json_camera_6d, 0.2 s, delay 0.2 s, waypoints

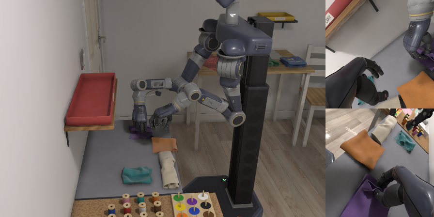R -104 110 1812, -3 79 61, 11 61 -78, 0, tips 16 44 121, 23 57 124, 6 55 124, -10 43 56, -22 41 51. L -14 90 1620, -17 89 42, 98 12 16, 40, tips 15 -20 125, 24 -75 126, 6 -75 126, -10 -40 66, -22 -39 60. Base. Camera 942, 0 -90 -44
{"right": {"position": [-0.104, 0.110, 1.812], "rotation": [0.994, -0.045, 0.099, 0.106, 0.612, -0.784], "gripper": 0.000, "thumb": [0.016, 0.044, 0.121], "index": [0.023, 0.057, 0.124], "middle": [0.006, 0.055, 0.124], "ring": [-0.010, 0.043, 0.056], "little": [-0.022, 0.041, 0.051]}, "left": {"position": [-0.014, 0.090, 1.620], "rotation": [-0.092, -0.439, 0.894, 0.980, 0.117, 0.159], "gripper": 0.040, "thumb": [0.015, -0.020, 0.125], "index": [0.024, -0.075, 0.126], "middle": [0.006, -0.075, 0.126], "ring": [-0.010, -0.040, 0.066], "little": [-0.022, -0.039, 0.060]}, "base": [0.000, 0.000, 0.000]}

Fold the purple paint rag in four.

{"right": {"position": [-0.103, 0.116, 1.813], "rotation": [0.994, -0.039, 0.102, 0.104, 0.620, -0.778], "gripper": 0.000, "thumb": [0.017, 0.056, 0.116], "index": [0.022, 0.049, 0.121], "middle": [0.006, 0.048, 0.121], "ring": [-0.010, 0.043, 0.056], "little": [-0.021, 0.041, 0.051]}, "left": {"position": [-0.014, 0.089, 1.620], "rotation": [-0.092, -0.439, 0.894, 0.980, 0.117, 0.159], "gripper": 0.040, "thumb": [0.015, -0.019, 0.125], "index": [0.024, -0.075, 0.126], "middle": [0.006, -0.075, 0.126], "ring": [-0.010, -0.040, 0.066], "little": [-0.021, -0.039, 0.059]}, "base": [0.000, 0.000, 0.000]}
